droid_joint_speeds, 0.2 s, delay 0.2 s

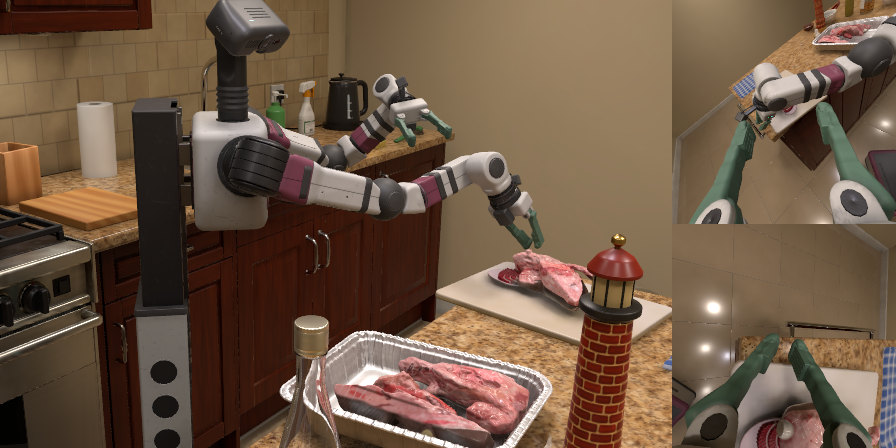R joints 71 -7 40 -4 -72 168, 700 -59 66, 58 5 -81, 51 -80 32, 14. L joints 52 37 86 -84 86 -45, 500 103 276, 24 -90 -37, -97 -20 -14, 77. Torso joints 739. Camera -26 -1603 590, 17 94 -29, 98 -17 2

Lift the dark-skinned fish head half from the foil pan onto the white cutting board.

[-0.13, -0.02, -0.20, -0.07, 0.38, 0.01, 0.86, 0.00, 0.00, 0.00, 0.00, 0.00, 0.00, 0.23, 0.000]
